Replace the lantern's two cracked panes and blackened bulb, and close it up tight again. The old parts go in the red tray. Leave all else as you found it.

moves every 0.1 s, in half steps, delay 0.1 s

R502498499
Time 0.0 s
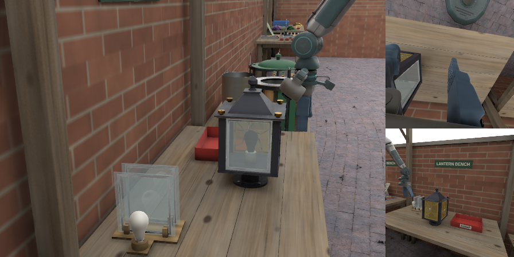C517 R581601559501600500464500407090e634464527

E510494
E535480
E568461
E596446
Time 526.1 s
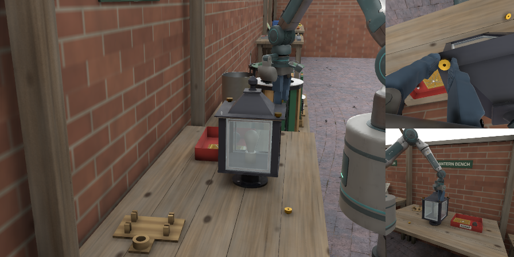C517 R580602651501600500417501445023e612469592

R497498508501624503500
R499500508499626502500
R503500508500626500500
R505500508500624500500
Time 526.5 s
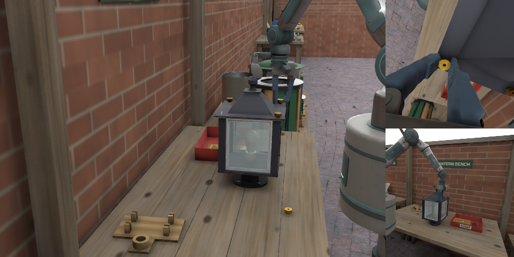C517 R579602653501600499404501529023e612470594

R506500506501624502500
R509500504501626502500
R511500503500626500500
R512500501500624500500
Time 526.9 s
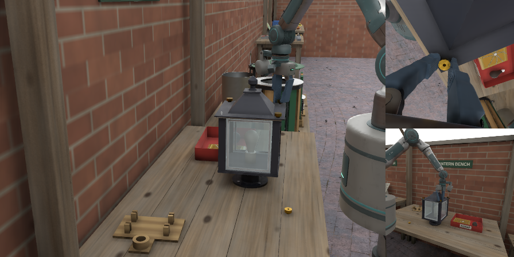C517 R581602655500600499460500592022e613471595

R512500498500624500500
R513500496500624500500
R512500494500622500500
R510500491500606500500
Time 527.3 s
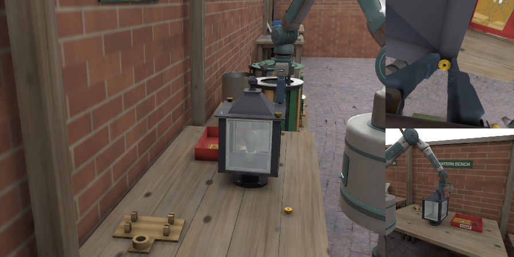C517 R583602655500600500544500590022e614470594

R507500492498584501510
R505500494498548501500
R501500496500518500500
hold
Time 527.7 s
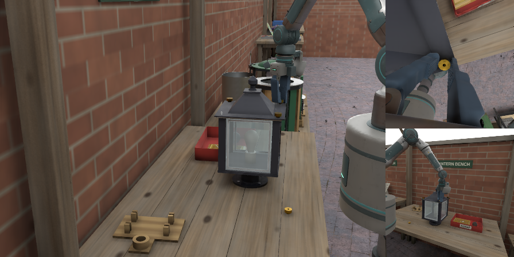C517 R584602654500600500575500566033e614470594

R500498497500494500500
R500496500500470500500
R500496506500440500500
R494496508500408500500
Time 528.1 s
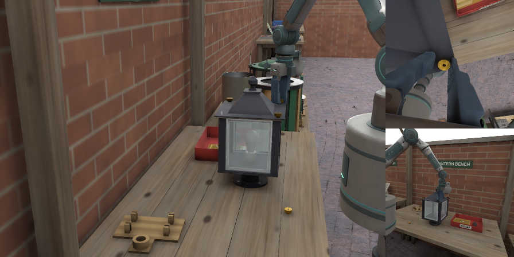C517 R584602655500600500561500580033e614470594

R489498506500388500500
R487498500500378500500
R487496497502376501500
R486496493502376502500
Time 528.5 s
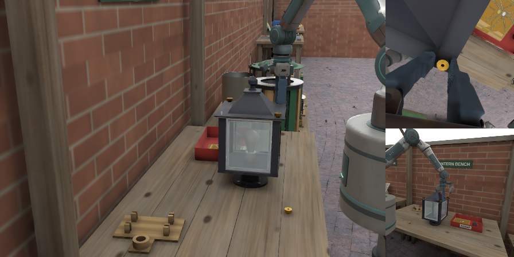C517 R582602656500600499494501600033e613471595

R487496490502376500500
R488498487501376498500
R490498486500376500500
R493498484500376500500
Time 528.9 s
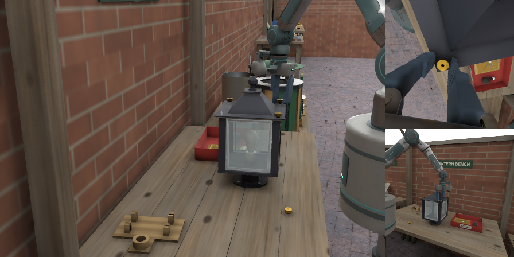C517 R579602654501600500414501551033e611471594

R497496483500374500500
R502496480500374500500
R504496481500376500500
R508498483500376500500
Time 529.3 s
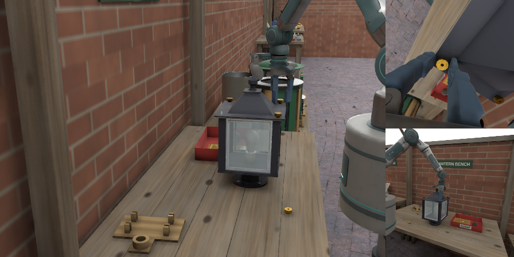C517 R579602651500600500406500467033e611470592

R509498486502376501500
R513498487501376498500
R515496490501376499500
R516496492500376500500
